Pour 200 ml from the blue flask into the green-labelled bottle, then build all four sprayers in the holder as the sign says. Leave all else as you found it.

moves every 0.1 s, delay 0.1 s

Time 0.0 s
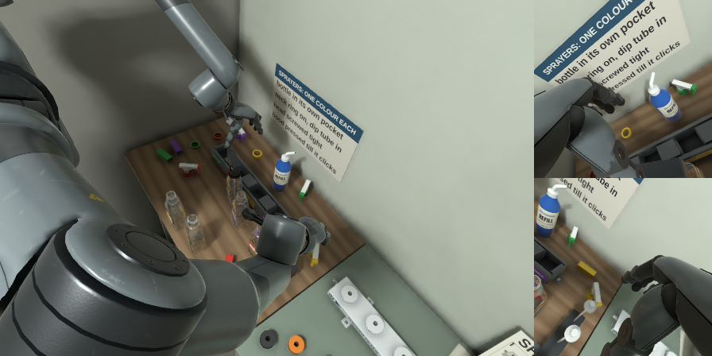C550 R531659331500600500574500567096t517487622i529606624m506607625r482607621e479548261 L492654417500600499426500433096t517513622i529394624m506393625r482393621e418546436

hold
L499500498499500500500
L497502491494498500500
L494504480487495500500e498501503
L492503467478492499500e497499504
L491498454470489499500e494500508
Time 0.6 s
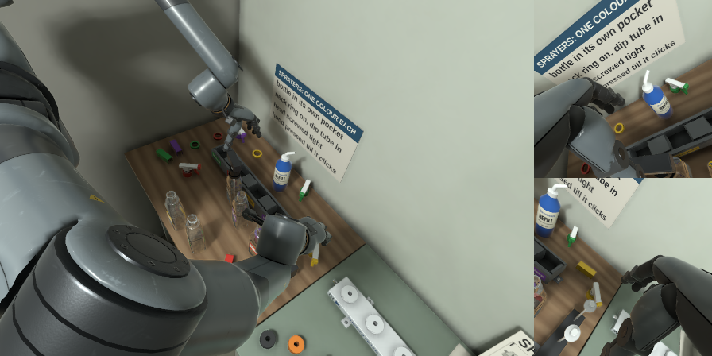C550 R531659331500600500574500567096t517487622i529606624m506607625r482607621e479548261 L491655412500599490428493431096t517513622i529394623m506393625r482393621e417547437

L491492444462485499500e492501511
L495481439456480499500e490502513
L501468440452476498500e489503514
L508457446450472498500e488502514
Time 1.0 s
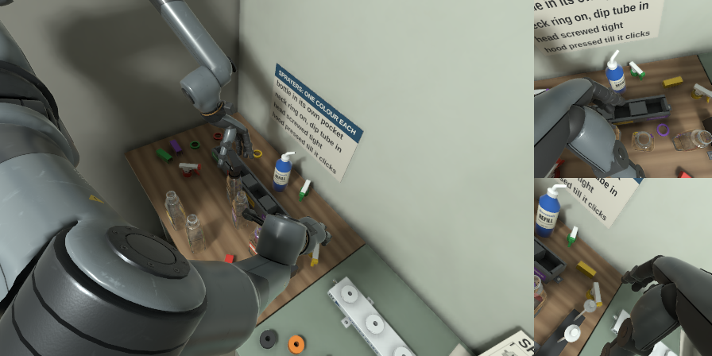C550 R531659331500600500574500567096t517487622i529606624m506607625r482607621e479548261 L488651388509581442444456430096t517513622i529394623m506393625r482393621e415547440

L515448459450469499500e487504515
L521443474451466500500e487504514
L524443490454466500500e486504515
L524448504458467500500e486504514
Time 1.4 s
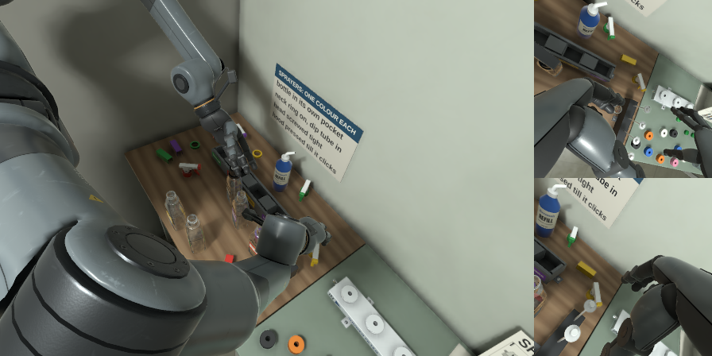C550 R531659331500600500574500567096t517487622i529606624m506607625r482607621e479548261 L495628368545526414470414459096t517513622i529394623m506393625r482393621e410547446

L522458515464470501500
L518468521470474501500
L514476521477479501500
L509485517484485501500
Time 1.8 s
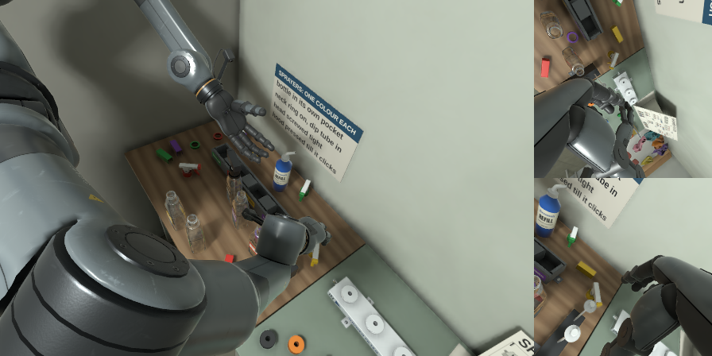C550 R531659331500600500574499567096t517487622i529606624m506607625r482607621e479548261 L506608374579486440481402499096t517513622i529394623m506393625r482393621e405548451

L504492510492492500500
L501498503497497500500
hold
hold
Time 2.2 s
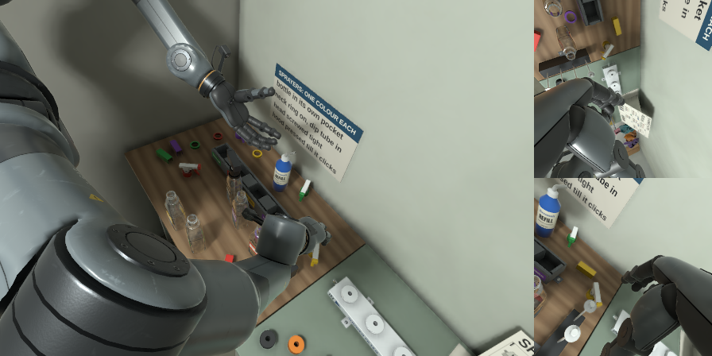C550 R531659331500600500574500567096t517487622i529606624m506607625r482607621e479548261 L509603380587479455482402511096t517513622i529394623m506393625r482393621e403548452

hold
hold
L500501499498499500500
L499502497493496501500
L499503495487492502500e501517502
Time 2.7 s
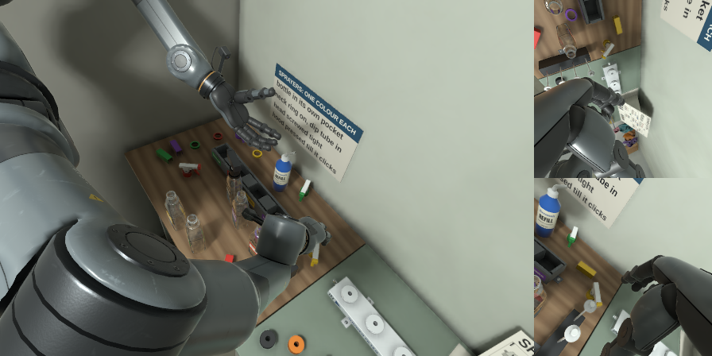C550 R531659331500600500574500567096t517487622i529606624m506607625r482607621e479548261 L509604379587478456482403513096t517513622i529394623m506393625r482393621e404549452

L499506494480488503500
L498509495475485505500
L496513497471481507500e500537501
L493519499467477510500e499544499
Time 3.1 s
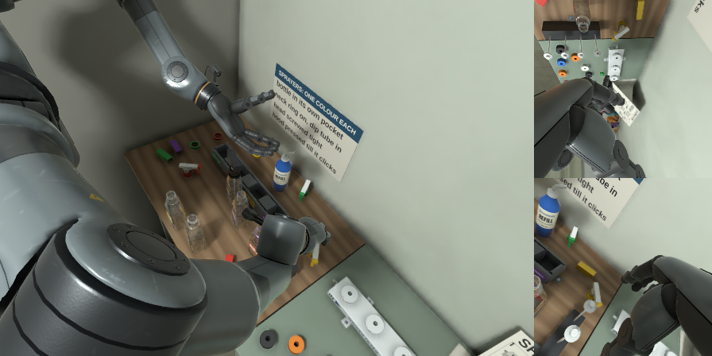C550 R531659331500600500574499567096t517487622i529606624m506607625r482607621e479548261 L509606378595474482483410540096t517513622i529394623m506393625r482393621e404558453

L489526502464472513500e496550497
L483533504463469516500e493553494
L476540505463467520500e489556491
L468546503463466523500e485557487
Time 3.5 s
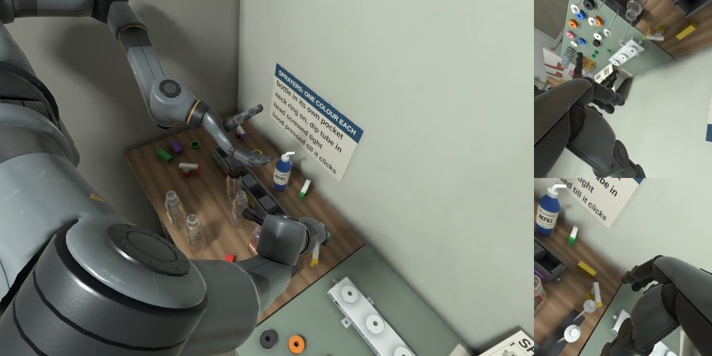C550 R531659331500600500574500567096t517487622i529606624m506607625r482607621e479548261 L503620381595499532475437573096t517513622i529394623m506393625r482393621e403579451

L459549498466466526500e482556483
L450548493469467529500e480553479
L444545487472469531500e478549477
L441538483475472531500e477544475
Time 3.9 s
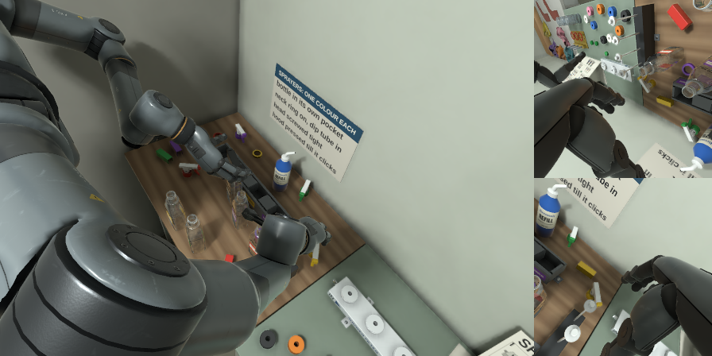C550 R531659331500600500574500567096t517487622i529606624m506607625r482607621e479548261 L483643381558556559455462581096t517513622i529394623m506393625r482393621e395603444

L440530480479476531500e476539474
L442521479482480529500e478533474
L447513479485483527500e479528475
L455506481488487523500e482522477
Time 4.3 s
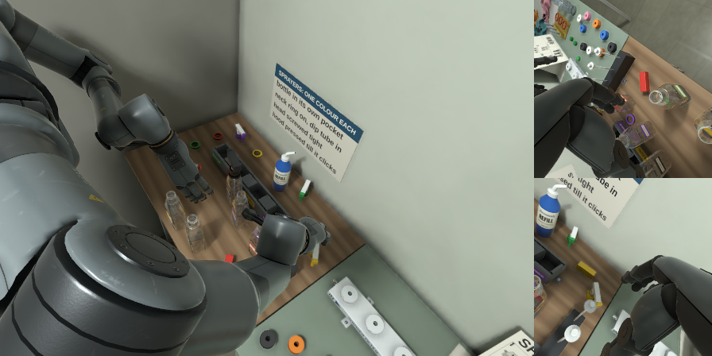C550 R531659331500600500574500567096t517487622i529606624m506607625r482607621e479548261 L455656372506588547445463575096t517513622i529394623m506393625r482393621e384620434

L463502485491491519500e485517480
L473500489494494514500e489512485
L482500493496496510500e493508490
L492499497498498505500
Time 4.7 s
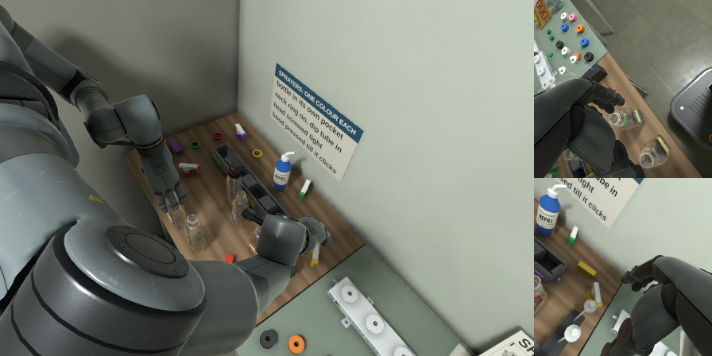C550 R531659331500600500574500567096t517487622i529606624m506607625r482607621e479548261 L440657366478591535446458573096t517513622i529394623m506393625r482393621e377628426

hold
L500500500
hold
hold
B503500500
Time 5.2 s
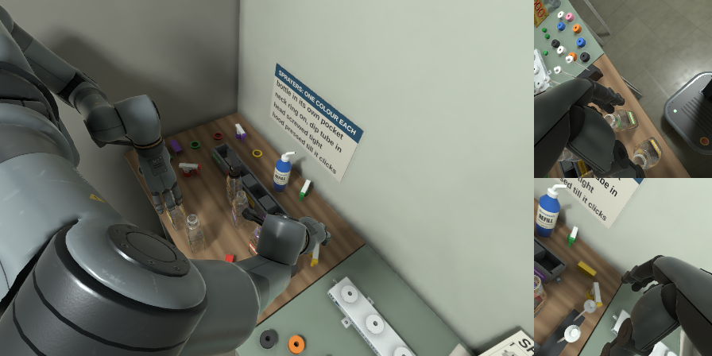C550 R531659331500600500574500567096t517487622i529606624m506607625r482607621e479548261 L438657365475591534446458573096t517513622i529394623m506393625r482393621e377629424

B514500500
B529500500
B543500500
B552500500
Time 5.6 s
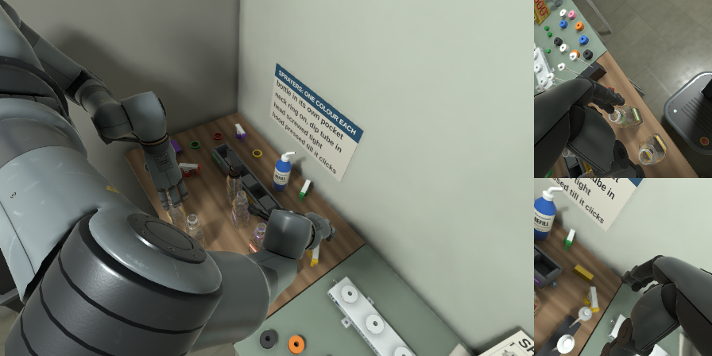C550 R535658335501600501574499567096t517487622i529606624m506607625r482607621e483548265 L443656369476591535446458573096t517513622i529394623m506393625r482393621e381629428

B556500500
B553500500
B545500500
B532500500
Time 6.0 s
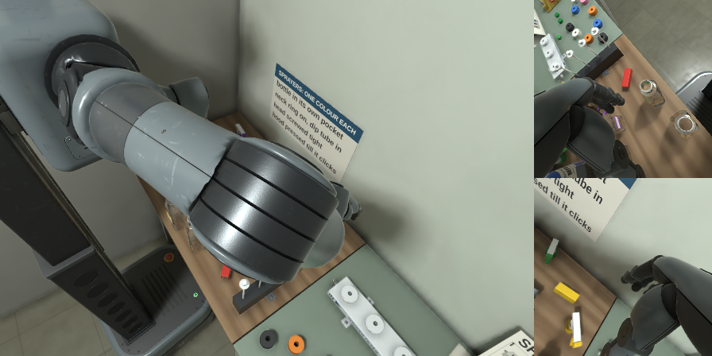C550 R555659353500600500574500567096t517487622i529606623m506607625r482607621e500548280 L463657387475591534446458573096t517513622i529394623m506393625r482393621e398629444

B516500500
hold
hold
hold
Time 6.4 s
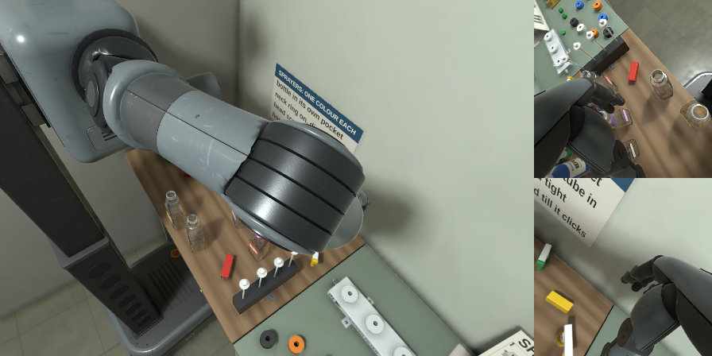C550 R559659356500600500574500567096t517487622i529606623m506607625r482607621e507548286 L467657391475591534446458573096t517513622i529394623m506393625r482393621e405629450

hold
hold
hold
hold
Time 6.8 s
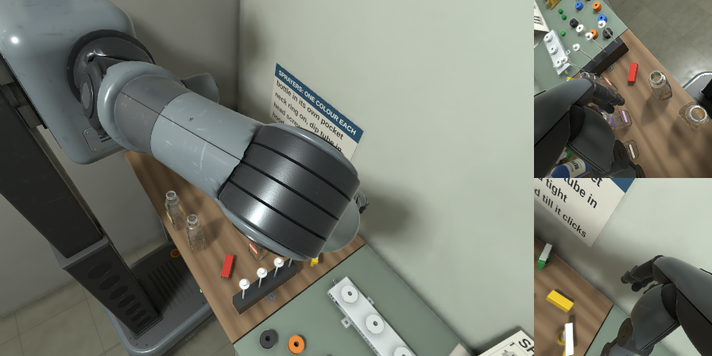C550 R558659356500600500574500567096t517487622i529606623m506607625r482607621e507548286 L466657390475591534446458573096t517513622i529394623m506393625r482393621e404629449

hold
hold
R500503500e500503500 L500503500e500503500
R501510501e500510500 L501510501e500510500
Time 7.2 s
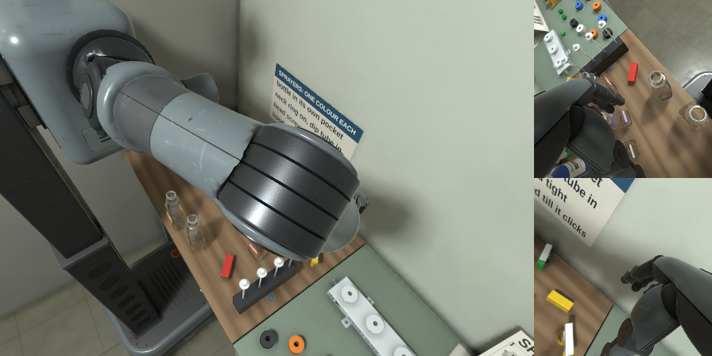C550 R558659356500600500574499567096t517487622i529606623m506607625r482607621e507548286 L466657390475591534446458573096t517513622i529394623m506393625r482393621e404629450

R501518501e500518499 L500518501e500517500
R500525500e499526498 L500524500e499521500
R500525501e499529497 L500526499e499521500
R499523500e499525498 L499523499e499521500
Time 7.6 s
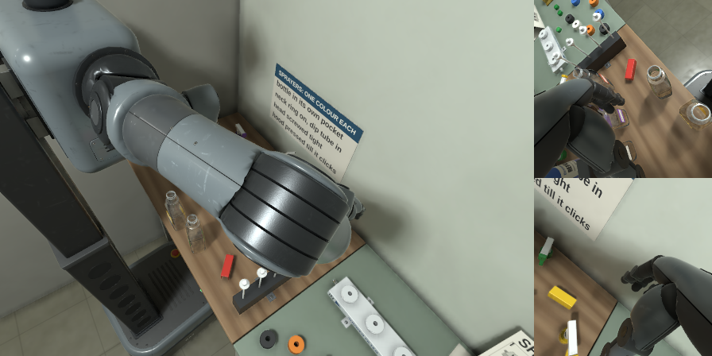C550 R558667356500600500574500567096t517487622i529606623m506607625r482607621e507556286 L466665390475591534446458573096t517513622i529394623m506393625r482393621e404635450

R500521500e500522500 L499521500e499521500
R500519501e500519501 L500519501e500520500
R500516501e500515502 L501517501e501520500
R500511500e501507504 L500510500e502517500
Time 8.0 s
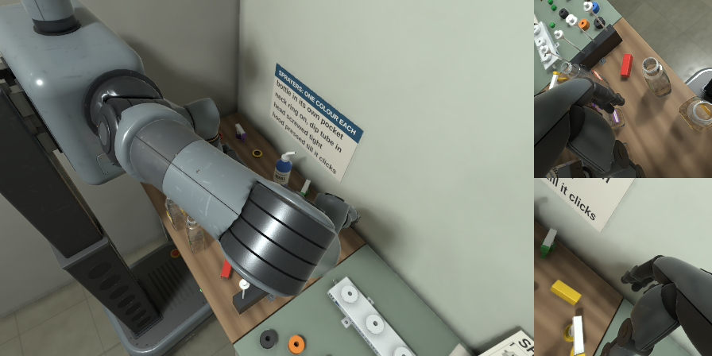C550 R558676356500600500574499567096t517487622i529606623m506607625r482607621e506566285 L466674390475591534446458573096t517513622i529394623m506393625r482393621e404644450

Re501501503
hold
hold
hold
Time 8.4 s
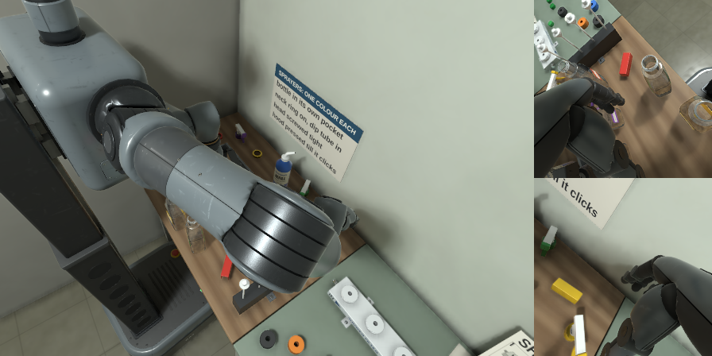C550 R559678356500600500574500567096t517487622i529606623m506607625r482607621e507568286 L466676390475591534446458573096t517513622i529394623m506393625r482393621e405648450

hold
R501500501
R504498505502503499500
R509494511506508498500
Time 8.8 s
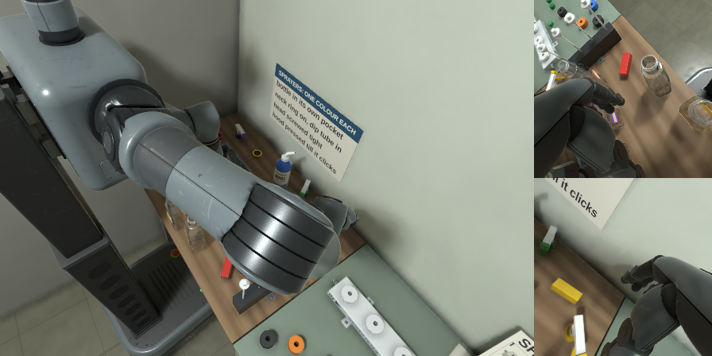C550 R559678357500600501574499567096t517487622i529606623m506607625r482607621e507568286 L466676390475591534446458573096t517513622i529394623m506393625r482393621e404648450

R516490518510513498500
R522488524512518498500e498527491
R523487527513522500500e497539491
R520489528514525503500e498544494
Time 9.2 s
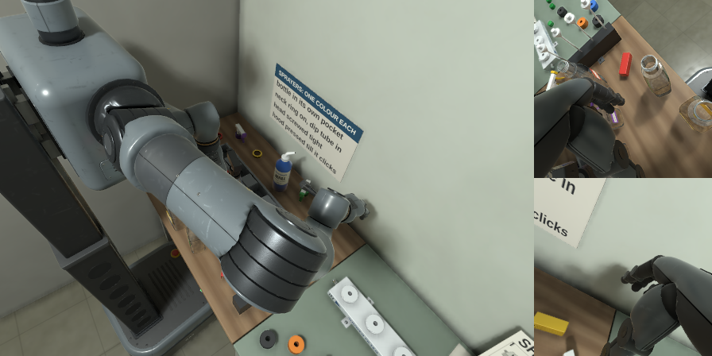C550 R567673365505599515587488548096t517487622i529606623m506607625r482607621e506575284 L466676390475591534446458573096t517513622i529394623m506393625r482393621e404648450

R512493530514525508500e499548499
R504498529512524513500e499549503
R495504522508521519500e497548506
R486507518506516523500e494547508
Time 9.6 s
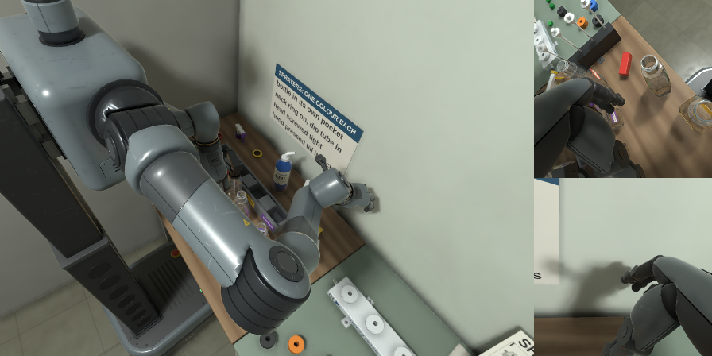C550 R571671378498594533599497512096t517487622i529606623m506607625r482607621e506594283 L466676390475591534446458573096t517513622i529394623m506393625r482393621e404648450

R475508519505511526500e493543510
R467506521505506526500e493538512
R463502523506501525500e493534512
R463498521505498523500e494528512
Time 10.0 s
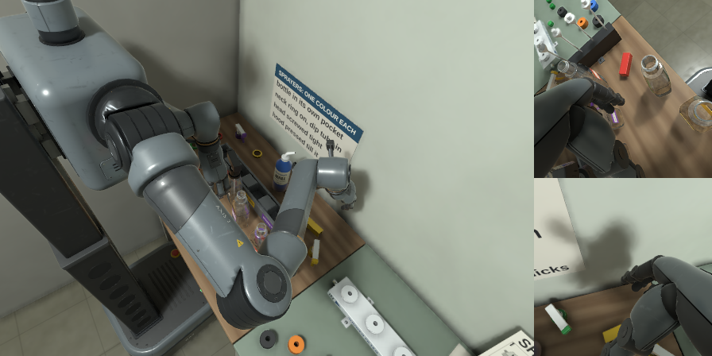C550 R558674387469585542594535500096t517487622i529606623m506607625r482607621e503613287 L466676390475591534446458573096t517513622i529394623m506393625r482393621e404648450

R467495519505496520500e495523512
R474494515504495515500e496516509
R484496508503496509500e498510506
R493497503
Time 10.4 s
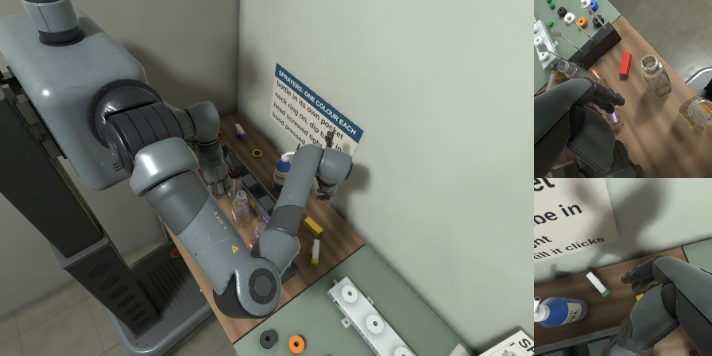C550 R544672394445571545581558508096t517487622i529606623m506607625r482607621e501623292 L466676390475591534446458573096t517513622i529394623m506393625r482393621e404648450

R498499501 L500500500
hold
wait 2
R502500500
R505499502502499501500e499505505
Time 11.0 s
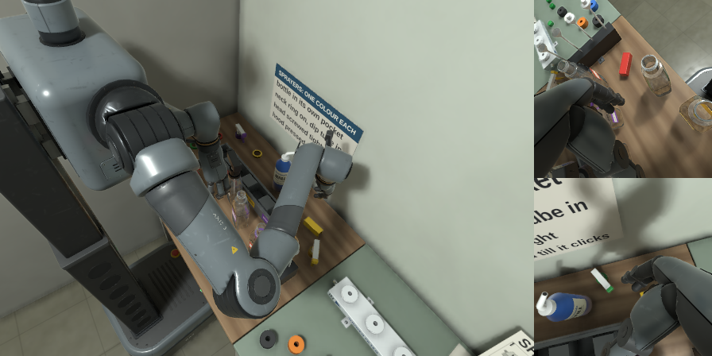C550 R543671395444569545580559509096t517487622i529606623m506607625r482607621e500624292 L466676390475591534446458573096t517513622i529394623m506393625r482393621e405648450

R509498505504496502500e499512511
R513497508507493504500e498519518
R515496511511491505500e498524524
R513495515516489506500e496527531
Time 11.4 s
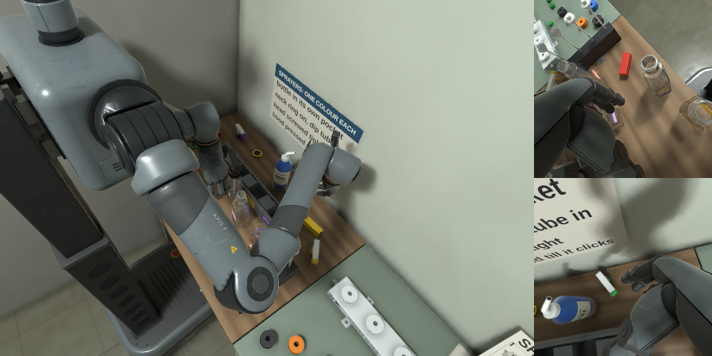C550 R547670396439565546578561517096t517487622i529606623m506607625r482607621e500629297 L466676390475591534446458573096t517513622i529394623m506393625r482393621e404648450

R509495519521486507500e495529539
R502495523525484507500e495527545
R495495528530483507500e494525549
R488493531534483506500e492521551
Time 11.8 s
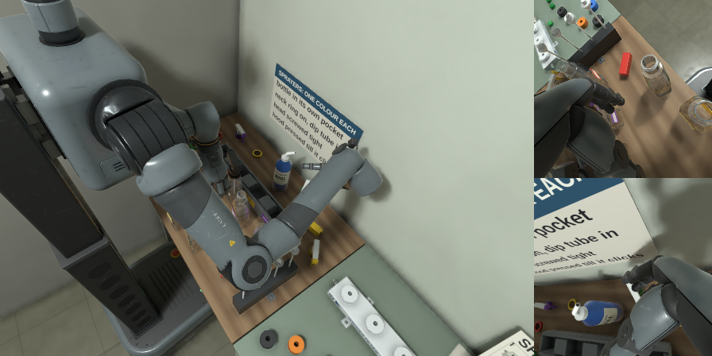C550 R550667404424544548565558550096t517487622i529606623m506607625r482607621e498641313 L466676390475591534446458573096t517513622i529394623m506393625r482393621e404648450

R482492532535485504500e491516549
R479491532535488502500e490511545
R479491528532491502500e491507539
R482492523526494501500e493504531
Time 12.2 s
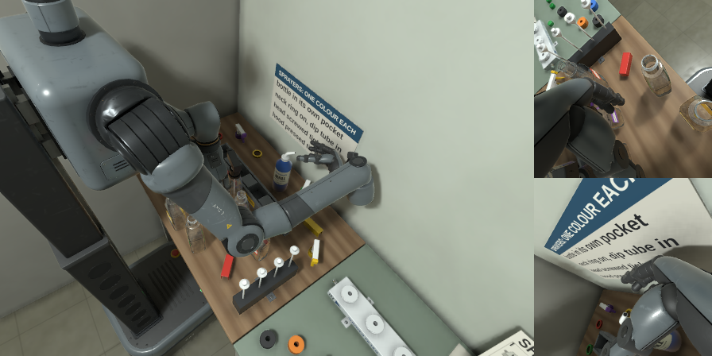C550 R543663418411514544546526585096t517487622i529606623m506607625r482607621e495648334 L466676390475591534446458573096t517513622i529394623m506393625r482393621e404648450

R487494516518497501500e494503521
R493497508510499501500e497501512
R497499502e499500504
Re500500501
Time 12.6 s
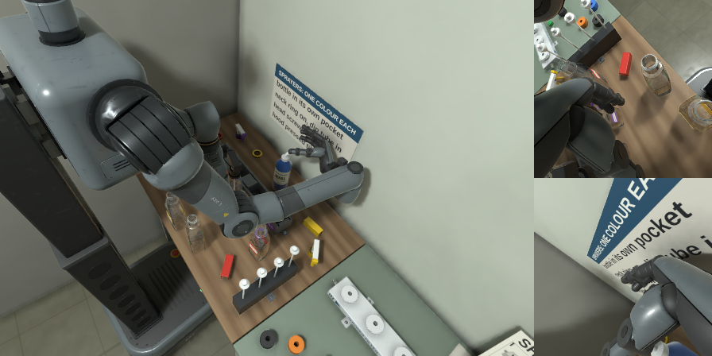C550 R537660425408500540540500592096t517487622i529606623m506607625r482607621e492649344 L466676390475591534446458573096t517513622i529394623m506393625r482393621e404648450

hold
R500500500
hold
L500502499498502500500
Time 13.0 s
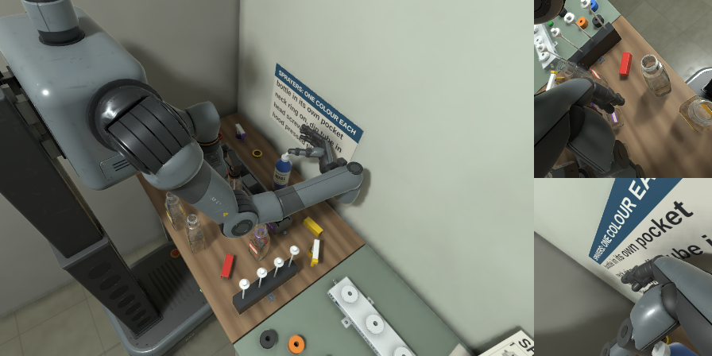C550 R537659425408500540540500592096t517487622i529606623m506607625r482607621e492649344 L466676390475591534446458573096t517513622i529394623m506393625r482393621e404648450

L500506496493505501500e492505495
L500512493488508501500e484510490
L501516491483510499500e477512487
L502520490478511497500e471512484
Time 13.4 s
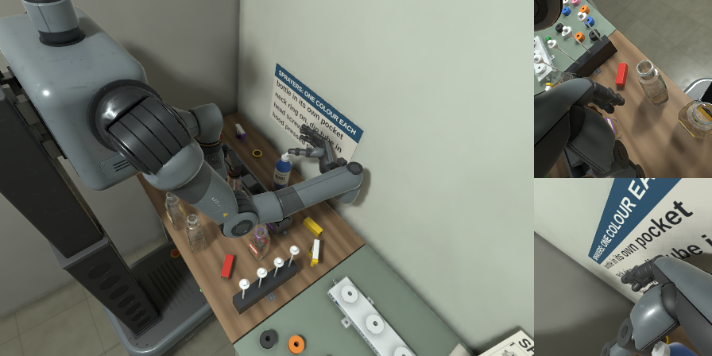C550 R537660425408500540540500592096t517487622i529606623m506607625r482607621e492649344 L466680388477594525453467582096t517513622i529394623m506393625r482393621e401650448

L502523490475511494500e466512480
L503524492475509490500e464511478
L503524494477505487500e464508478
L503524498479501485500e464506478
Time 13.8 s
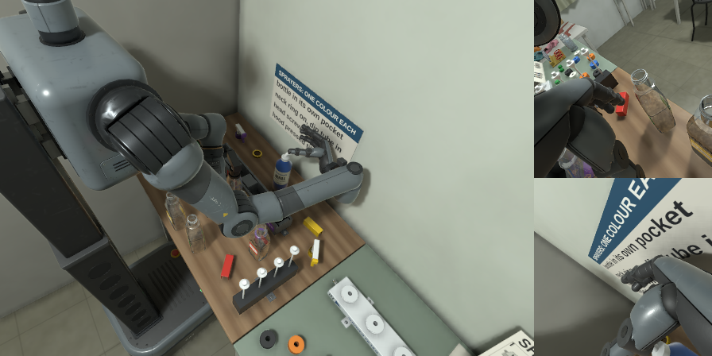C550 R537660425409500540540500591096t517487622i529606623m506607625r482607621e492649344 L468690383489599492465504594096t517513622i529394623m506393625r482393621e387655440

L502522501484498485500e468503479
L501518503489496487500e474501483
L500514504493496490500e481500487
L500509503496498494500e489500492
